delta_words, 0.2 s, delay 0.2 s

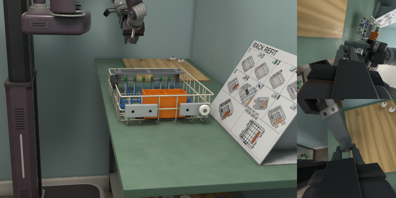R -72 284 1765, -14 66 73, 98 1 18, 34. L -73 263 1787, 33 73 -60, 14 -67 -73, 20. Base. Camera 459, 1 31 95, 100 -4 0

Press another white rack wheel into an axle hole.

R right 9 near 25 tipnear 2 tipright 1 close 10 L right 2 up 17 away 5 tipaway 4 tipleft 4 B500500500
